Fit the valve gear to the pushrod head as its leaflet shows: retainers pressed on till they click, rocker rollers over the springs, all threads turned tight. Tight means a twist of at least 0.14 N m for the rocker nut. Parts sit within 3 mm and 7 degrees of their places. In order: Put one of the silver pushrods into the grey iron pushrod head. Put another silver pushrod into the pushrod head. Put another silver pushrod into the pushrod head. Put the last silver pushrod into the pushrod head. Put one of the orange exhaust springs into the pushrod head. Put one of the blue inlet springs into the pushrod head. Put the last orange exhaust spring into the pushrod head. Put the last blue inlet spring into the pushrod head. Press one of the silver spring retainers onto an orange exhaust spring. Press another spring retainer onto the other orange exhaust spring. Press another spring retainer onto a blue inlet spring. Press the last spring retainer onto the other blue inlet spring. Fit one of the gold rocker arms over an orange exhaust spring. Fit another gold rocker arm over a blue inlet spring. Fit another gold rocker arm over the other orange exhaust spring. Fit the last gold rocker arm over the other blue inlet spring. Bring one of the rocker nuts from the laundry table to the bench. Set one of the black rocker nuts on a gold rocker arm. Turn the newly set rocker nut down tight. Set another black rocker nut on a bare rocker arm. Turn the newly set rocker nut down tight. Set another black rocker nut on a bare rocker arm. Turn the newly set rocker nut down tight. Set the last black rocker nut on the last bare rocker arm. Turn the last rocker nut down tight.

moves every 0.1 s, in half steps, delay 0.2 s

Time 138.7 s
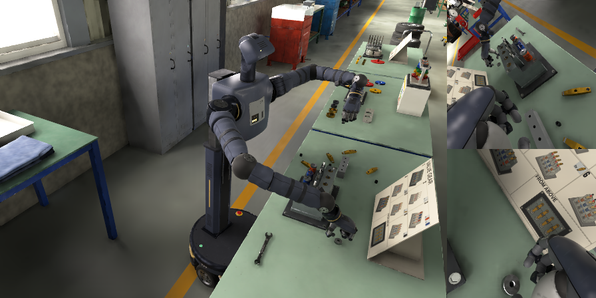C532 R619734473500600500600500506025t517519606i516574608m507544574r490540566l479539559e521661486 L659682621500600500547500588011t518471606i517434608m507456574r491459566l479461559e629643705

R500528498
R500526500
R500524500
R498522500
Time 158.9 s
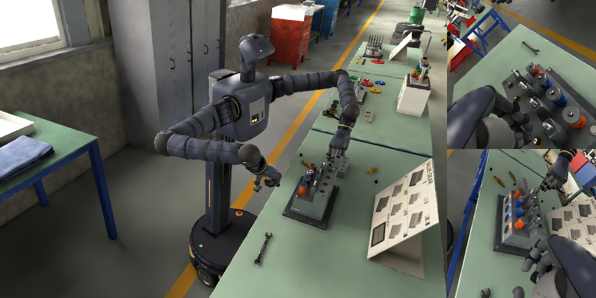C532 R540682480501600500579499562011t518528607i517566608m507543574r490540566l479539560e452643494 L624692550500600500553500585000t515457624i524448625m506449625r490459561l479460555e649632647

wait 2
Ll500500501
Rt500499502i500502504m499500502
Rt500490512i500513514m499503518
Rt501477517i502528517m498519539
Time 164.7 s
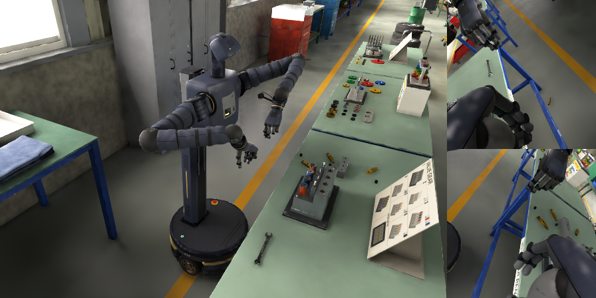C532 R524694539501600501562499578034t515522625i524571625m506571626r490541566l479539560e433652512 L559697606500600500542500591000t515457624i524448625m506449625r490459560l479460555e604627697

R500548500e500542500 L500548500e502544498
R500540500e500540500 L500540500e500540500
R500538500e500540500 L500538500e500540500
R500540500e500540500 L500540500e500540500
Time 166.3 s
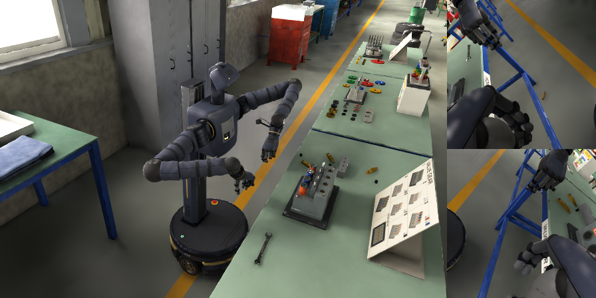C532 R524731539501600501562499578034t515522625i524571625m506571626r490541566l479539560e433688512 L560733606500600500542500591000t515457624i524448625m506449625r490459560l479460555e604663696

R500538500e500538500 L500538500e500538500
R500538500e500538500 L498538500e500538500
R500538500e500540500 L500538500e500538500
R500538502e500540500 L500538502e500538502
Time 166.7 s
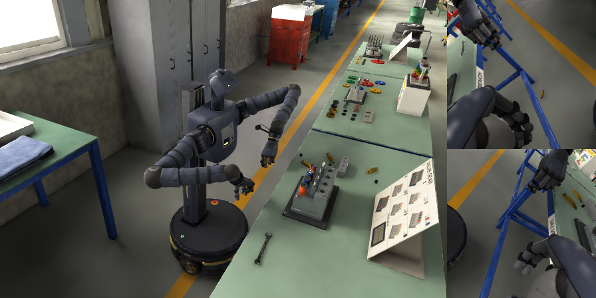C532 R524739539501600501562499578034t515522625i524571625m506571626r490541566l479539560e433696512 L560742606500600500542500591000t515457624i524448625m506449625r490459560l479460555e604672696

R500538502e500538500 L500538502e500538502
R500538500e500538500 L500538500e500538500
R500536500e500538500 L500536500e500538500
R500536500e500538500 L500536500e500538500
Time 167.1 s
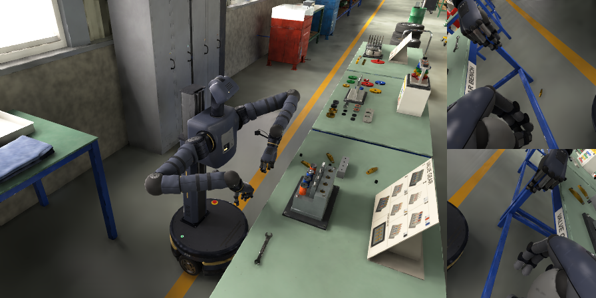C532 R524748539501600501563499578034t515522625i524571625m506571626r490541566l479539560e433705512 L559751606500600500542500591000t515457624i524448625m506449625r490459560l479460555e604680696

R500540500e500538500 L500538500e500538500
R500538500e500538500 L500538500e500538500
R500538500e500538500 L500538500e500538500
R500540500e500538500 L500540500e500538500
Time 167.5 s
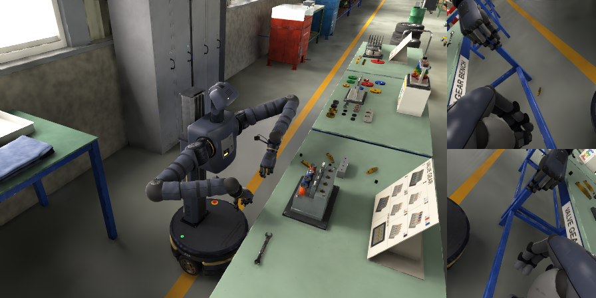C532 R524757539501600501563499578034t515522625i524571625m506571626r490541566l479539560e433714512 L559759606500600500542500591000t515457624i524448625m506449625r490459560l479460555e604689696

R500538500e500538500 L500540500e500540500
R500536500e500540500 L500538500e500540500
R500538500e500540500 L500538500e500540500
R500540500e500540500 L500538500e500538500
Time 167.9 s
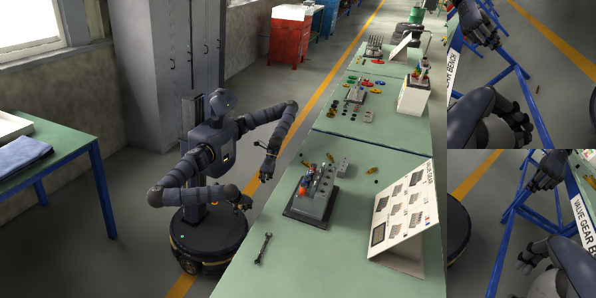C532 R524765539501600501563499578034t515522625i524571625m506571626r490541566l479539560e433722512 L560768606500600500542500591000t515457624i524448625m506449625r490459560l479460555e604697696

R500538500e500538500 L500538500e500538500
R500538500e500538500 L500538500e500538500
R500538502e500538500 L500538502e500538500
R500536500e500538500 L500536502e500536500
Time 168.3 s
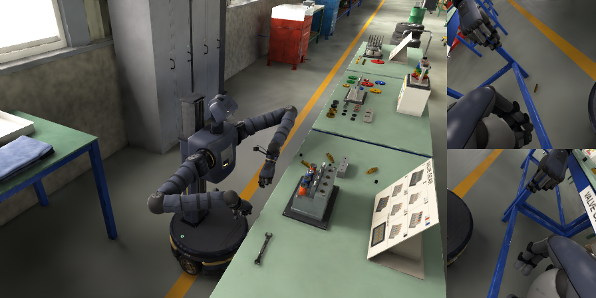C532 R524774539501600501563499578034t515522625i524571625m506571626r490541566l479539560e433731512 L560776606500600500542500591000t515457624i524448625m506449625r490459560l479460555e604706696

R500534500e500536500 L500534500e500536500
R500532500e500534500 L500532500e498534500
R500526500e500534500 L500526500e498532502
R500518500e500528500 L500518500e498526502
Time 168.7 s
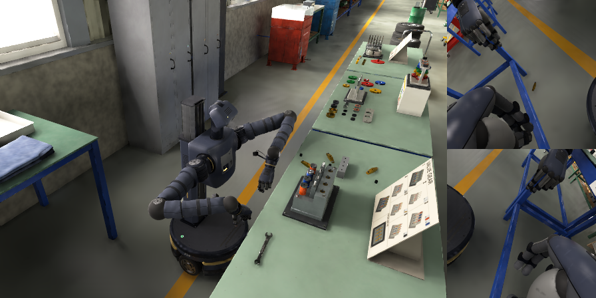C532 R524782539501600501563499578034t515522625i524571625m506571626r490541566l479539560e433739512 L560785606500600500542500591000t515457624i524448625m506449625r490459560l479460555e604714696

R500512500e500516500 L500512500e498516502
R500506500
hold
hold
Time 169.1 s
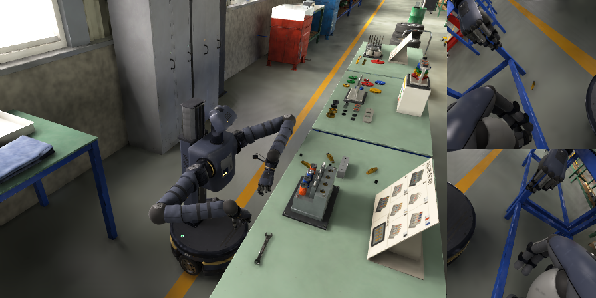C532 R524786539500600501563499578034t515522625i524571625m506571626r490541566l479539560e433745512 L560789606500600500542500591000t515457624i524448625m506449625r490459560l479460555e604720697

hold
R500502500 L500504500
R500506500e500508500 L500508500e500506500
R500516500e500516500 L500516500e500516500
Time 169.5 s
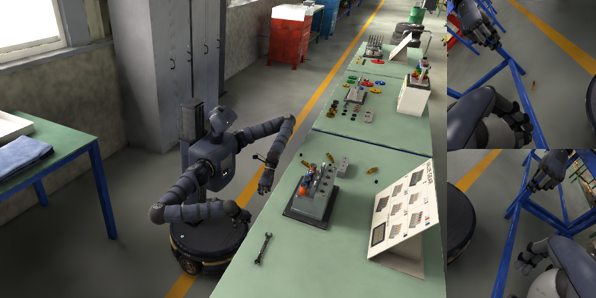C532 R524787539501600501562499578034t515522625i524571625m506571626r490541566l479539560e433745512 L560789606500600500542500591000t515457624i524448625m506449625r490459560l479460555e604720697

R500524500e500524500 L500524500e500526500
R500532500e500534500 L500532500e500532500
R500540500e500540500 L500540500e500540500
R500548500e500542500 L500548500e502544498
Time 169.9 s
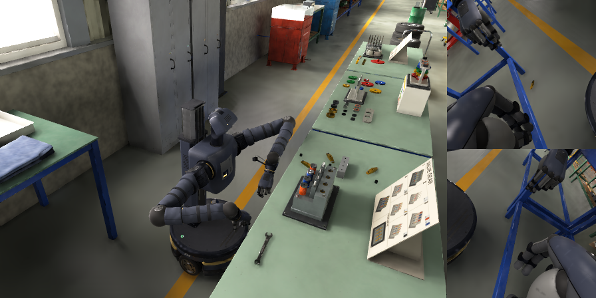C532 R524791539501600501563499578034t515522625i524571625m506571626r490541566l479539560e433748512 L560794606500600500542500591000t515457624i524448625m506449625r490459560l479460555e604723697

R500552500e500542500 L500552500e502546496
R500546502e500540500 L500546500e500542498
R500540500e500540500 L498540500e500540500
R500538500e500542500 L500538500e500540502
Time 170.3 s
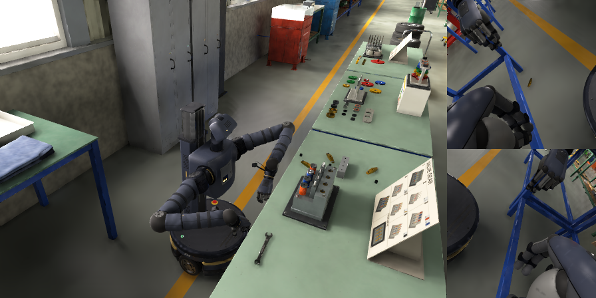C532 R524802539500600501563499578034t515522625i524571625m506571626r490541566l479539560e433758512 L560804606500600500542500591000t515457624i524448625m506449625r490459560l479460555e604733696

R500544500e500542500 L500544500e500544500
R500544500e500542500 L500544500e500544500
R500542500e500544500 L500544502e500544500
R500540500e500544500 L500540502e500542502
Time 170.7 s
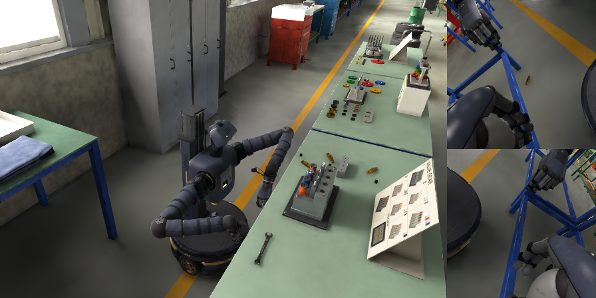C532 R524811539501600501563499578034t515522625i524571625m506571626r490541566l479539560e433767512 L560814606500600500542500591000t515457624i524448625m506449625r490459560l479460555e604742696

R500542500e500542500 L500540500e500542500
R500542500e500540500 L500542500e500542498
R500540500e500540500 L500540500e500540500
R500540500e500540500 L500540500e500540500
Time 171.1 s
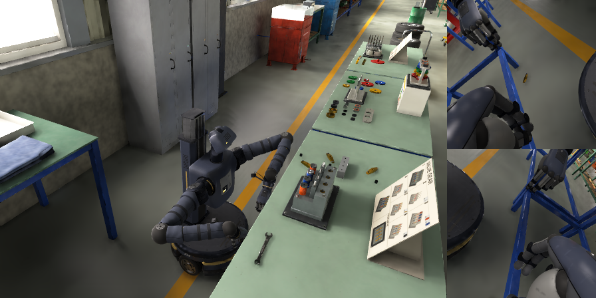C532 R524820539501600501563499578034t515522625i524571625m506571626r490541566l479539560e433776512 L560823606500600500542500591000t515457624i524448625m506449625r490459560l479460555e604751696

R500538500e500540500 L500538500e500540500
R500538500e500540500 L500540500e500540500
R500540502e500540500 L500540500e500540500
R500540502e500540500 L500538500e500538500
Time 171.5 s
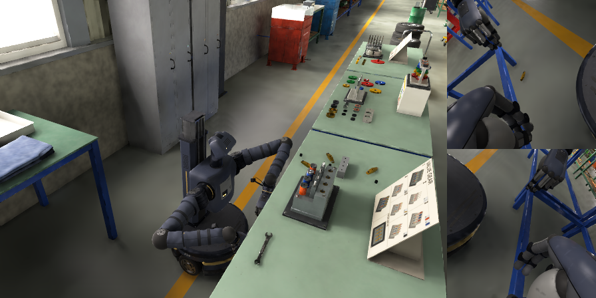C532 R525830539501600500562499578034t515522625i524571625m506571626r490541566l479539560e433788512 L560833606500600500542500591000t515457624i524448625m506449625r490459560l479460555e604763696

R500540500e500540500 L500538500e500538500
R500540500e500540500 L500540500e500540500
R500538500e500540500 L500540500e500540500
R500536500e500538500 L500538500e500540500
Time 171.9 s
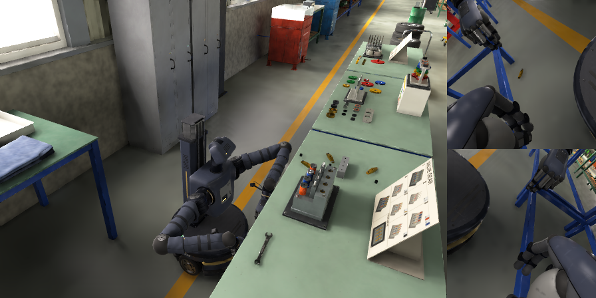C532 R524838539501600501562499578034t515522625i524571625m506571626r490541566l479539560e433794512 L560841606500600500542500591000t515457624i524448625m506449625r490459560l479460555e604769696

R500538500e500538500 L500538500e500538500
R500536500e500538500 L500534500e498536502
R500526500e500538500 L500526500e498534504
R500516500e500526500 L500516500e498524504
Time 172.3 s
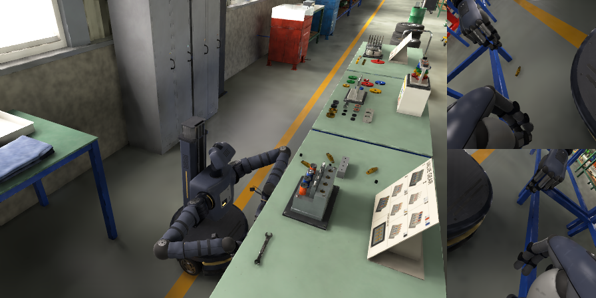C532 R524847539501600501563499578034t515522625i524571625m506571626r490541566l479539560e433803512 L560849606500600500542500591000t515457624i524448625m506449625r490459560l479460555e604778696

L500508500
hold
hold
hold
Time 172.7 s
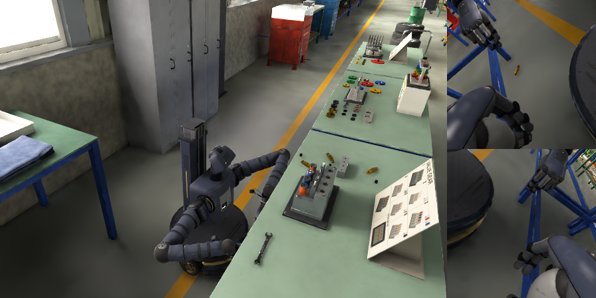C532 R524849539501600500563499578034t515522625i524571625m506571626r490541566l479539560e434808512 L560852606500600500542500591000t515457624i524448625m506449625r490459560l479460555e603783697

hold
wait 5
Re498504500
hold
hold
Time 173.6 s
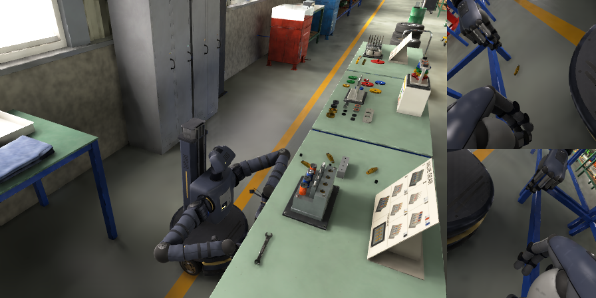C532 R524850539501600501562499578034t515522625i524571625m506571626r490541566l479539560e434808512 L559853606500600500542500591000t515457624i524448625m506449625r490459560l479460555e604783697

R500500500e500500498
Re500500498
Re498500498
Re498500500
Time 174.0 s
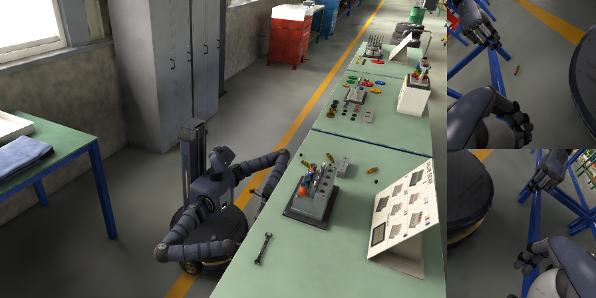C532 R524850539501600501563499578034t515522625i524571625m506571626r490541566l479539560e434809512 L559853606500600500542500591000t515457624i524448625m506449625r490459560l479460555e603783697

Re498500500
Re500500498
Re500500498
Re500502498
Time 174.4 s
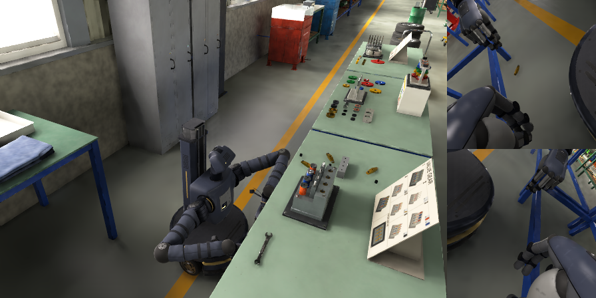C532 R524850539501600501563499578034t515522625i524571625m506571626r490541566l479539560e434809512 L560853606500600500542500591000t515457624i524448625m506449625r490459560l479460555e603783697

Re498502498
Re498500498
Re498500498
Re498500498
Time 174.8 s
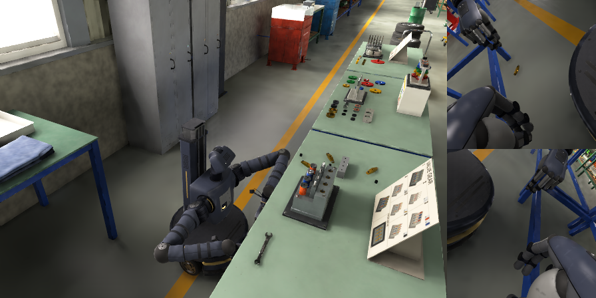C532 R524850539501600501563499578034t515522625i524571625m506571626r490541566l479539560e434809512 L559853606500600500542500591000t515457624i524448625m506449625r490459560l479460555e603784697

Re500500498
Re500502498
Re500502498
Re500500498
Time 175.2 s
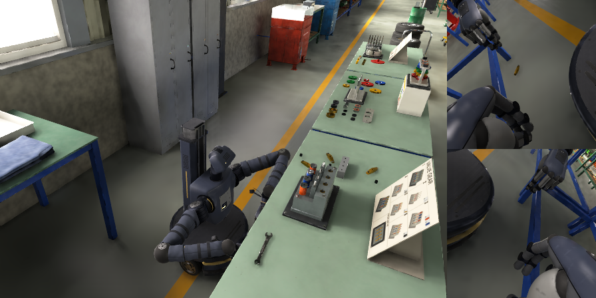C532 R524850539501600501563499578034t515522625i524571625m506571626r490541566l479539560e434809512 L560853606500600500542500591000t515457624i524448625m506449625r490459560l479460555e603783697

Re500500498
Re500500498
R498512496500504500500e492502503
R493532491500510502500e485504508
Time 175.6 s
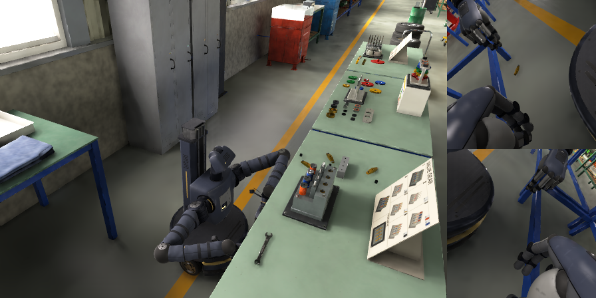C532 R524850539501600501562499578034t515522625i524571625m506571626r490541566l479539560e434809512 L560853606500600500542500591000t515457624i524448625m506449625r490459560l479460555e603783697

R490552487502516502500e476506511
R488562484502520500500
R486570482502524502500
R483584476502528502500
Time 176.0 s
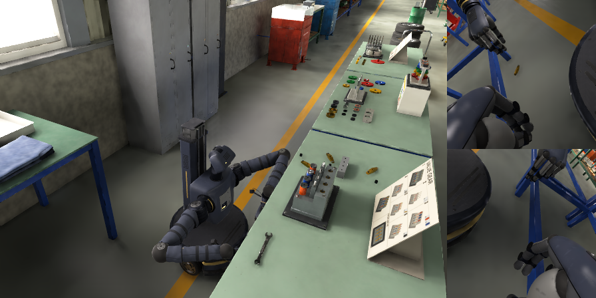C532 R523858537500600501569499572034t515522625i524571625m506571626r490541566l479539560e431810513 L560853606500600500542500591000t515457624i524448625m506449625r490459560l479460555e604783697

R480598469502534502500
R476600463504538502500
R475598457506542503500
R474592449506544503500
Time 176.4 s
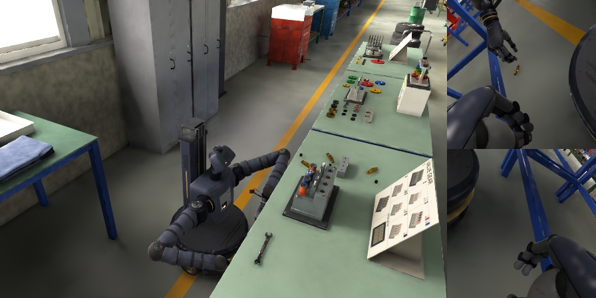C532 R519878531498600504584500554034t515522625i524571625m506571626r490541566l479539560e425812516 L559853606500600500542500591000t515457624i524448625m506449625r490459560l479460555e604783697

R473588440506548503500
R470580432508552503500
R469572426510556501500
R467562420510558499500
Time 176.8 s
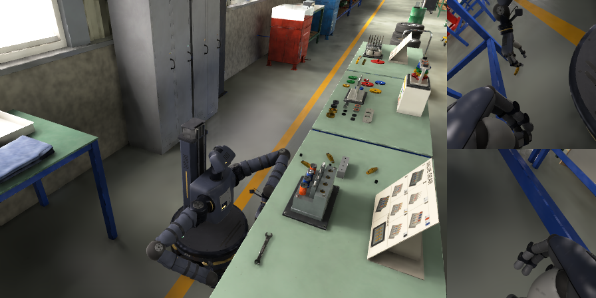C532 R513899519498599510598500521034t515522625i524571625m506571626r490541566l479539560e423812518 L560853606500600500542500591000t515457624i524448625m506449625r490459560l479460555e604783697

R466556413510558499500
R466550411510558497500
R469544410510558497500
R473542410509558495500
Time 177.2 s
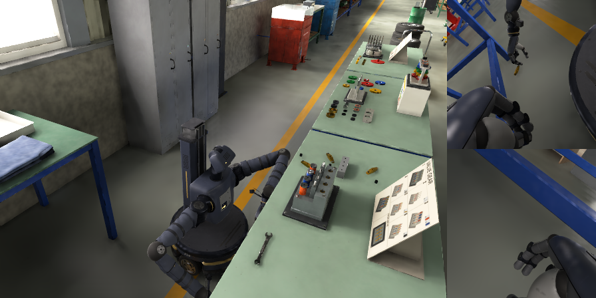C532 R506912501504598519597500477034t515522625i524572625m506571626r490541566l479539560e424812517 L560853606500600500542500591000t515457624i524448625m506449625r490459560l479460555e604783697

R480542413509554495500e534512482 Le500500498
R488546412507554495500e528536487 Le500500500
R501546426505546491500e497576510 Le500498500
R510552421503550488500e483612526
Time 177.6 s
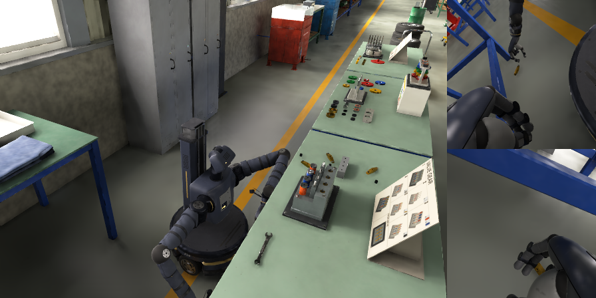C532 R501921482514597522579503439034t515522625i524572625m506571626r490541566l479539560e430814514 L560853606500600500542500591000t515457624i524448625m506449625r490459560l479460555e604783697

R511564405506560487500e467674556
R501574389508572487500e458766618
R481582373507584489500e489858688
R436596347506600497500e535892726
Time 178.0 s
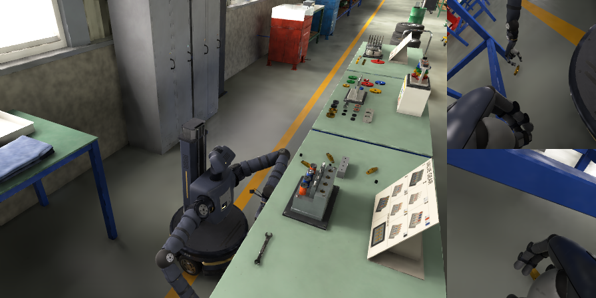C532 R512923479518596523579500438034t515522625i524572625m506571626r490541566l479539560e434820512 L560853606500600500542500591000t515457624i524448625m506449625r490459560l479460555e603783697

R369614315509620507500
R317608283510638515500
R279608276517642528500 L499496506
R491488525501488506500t500501500i500499500 L500498504 B500500500
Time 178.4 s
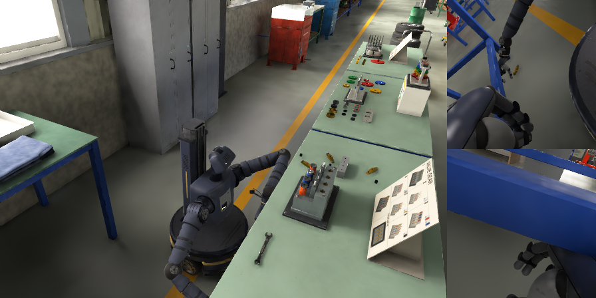C532 R541924482534591524582483446034t515522625i524572625m506571626r490541566l479539560e442847517 L559853605500600501542499591000t515457624i524448625m506449625r490459560l479460555e603783696

R505488595e483502508
R523490595e467354389 L498502500
Re490374402
hold
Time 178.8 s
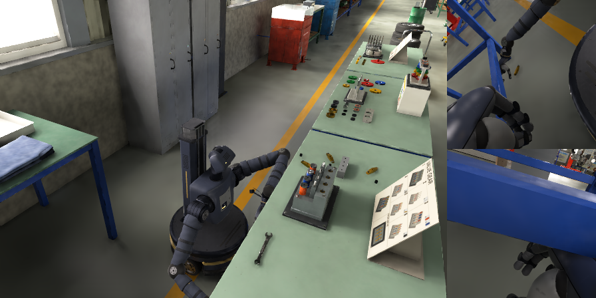C532 R541924483537590523582481446033t515523625i524571625m506571626r490541566l479539560e444867531 L559852606500600500542500591000t515457624i524448625m506449625r490459560l479460555e603782697

R491492493
R496500502
R492508503
R489514507
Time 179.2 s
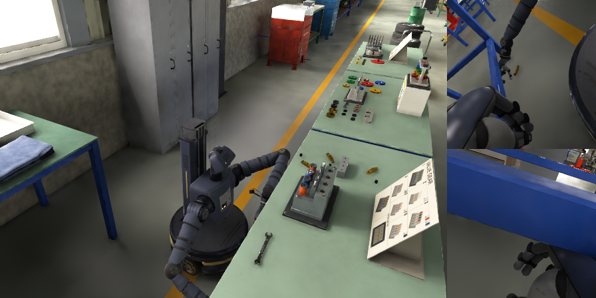C532 R540924482534591524583483446033t515523625i524571625m506571626r490541566l479539560e442852520 L559853606500600500542500591000t515457624i524448625m506449625r490459560l479460555e603783696

R485516508 L502500500
R477518505502504502500
R468518500502508504500
R458514495502512504500
